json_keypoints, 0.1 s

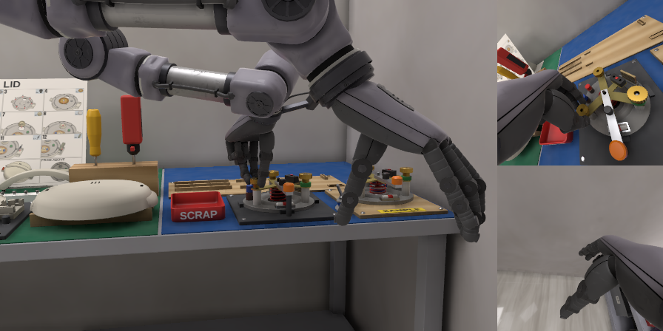R 623 -8 113, 0 0 -100, 100 0 0, 96, tips 15 -12 123, 26 105 124, 5 106 125, -16 106 122, -40 102 103. L 347 408 61, 0 0 -100, 69 -72 0, 22, tips 14 -27 125, 22 -65 126, 5 -63 125, -12 -43 55, -28 -40 50. Base. Camera 627 -523 253, -30 94 -17, 95 30 -1
{"right": {"points": [622.6, -8.3, 233.1, 564.7, -8.3, 113.1, 680.7, -8.3, 113.1], "thumb": [15.0, -12.0, 123.1], "index": [25.9, 105.4, 124.4], "middle": [5.0, 106.3, 125.3], "ring": [-16.1, 106.2, 121.7], "little": [-39.7, 102.0, 103.2]}, "left": {"points": [346.3, 407.3, 181.1, 361.0, 392.8, 61.0, 332.1, 422.8, 61.1], "thumb": [14.2, -27.3, 125.0], "index": [22.0, -64.7, 125.8], "middle": [5.0, -63.4, 125.3], "ring": [-11.8, -43.1, 55.4], "little": [-27.8, -40.3, 50.4]}, "base": [0.0, 0.0, 0.000]}

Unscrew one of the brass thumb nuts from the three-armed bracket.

{"right": {"points": [622.4, -8.3, 233.0, 564.4, -8.4, 113.0, 680.4, -8.3, 113.0]}, "left": {"points": [345.6, 406.6, 181.1, 353.8, 387.0, 61.0, 338.1, 427.0, 61.1], "thumb": [14.2, -26.4, 125.0], "index": [22.0, -65.2, 125.8], "middle": [5.0, -64.4, 125.3], "ring": [-11.7, -43.2, 55.3], "little": [-27.6, -40.3, 50.3]}}
